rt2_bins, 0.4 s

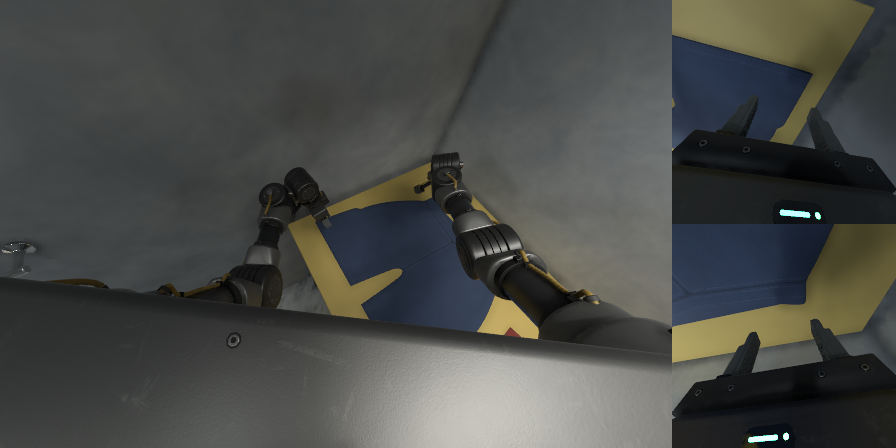R 687 -326 902, 23 -34 -91, 82 58 -2, 71. L 546 102 901, 14 -21 -97, 82 57 -1, 69. Base. Camera 116 7 1623, 49 5 -87, 11 -99 0

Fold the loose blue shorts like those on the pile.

0 131 125 127 128 126 125 89 129 126 128 129 127 125 94 128 128 128
